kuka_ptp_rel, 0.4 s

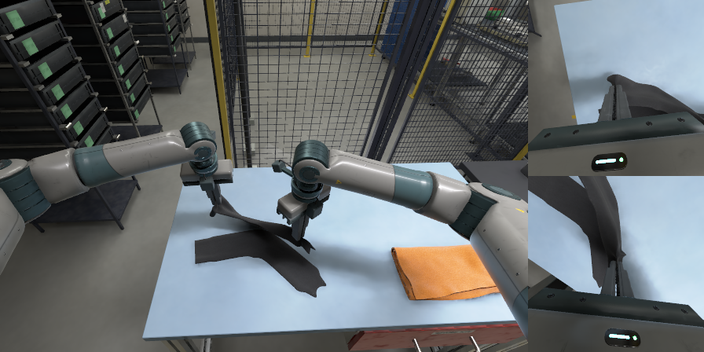R joints 63 30 -74 112 -111 100 41, 533 -111 952, 1 0 -100, 57 -82 0, 4. L joints 74 30 -85 97 66 -83 -111, 663 125 953, 19 -2 -98, 4 -100 2, 4. Torso joints 815. Base. Camera 139 -3 1545, 73 -3 -69, -4 -100 0

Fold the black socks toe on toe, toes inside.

R: PTP_REL {A1 -3.73, A2 3.37, A3 -2.37, A4 7.93, A5 -3.37, A6 -1.33, A7 -0.12}
R: GRIP(3.1)
L: PTP_REL {A1 -2.86, A2 1.54, A3 -1.96, A4 8.31, A5 -0.37, A6 -2.27, A7 11.68}
L: GRIP(2.3)
SET_torso({t1 -1.4})
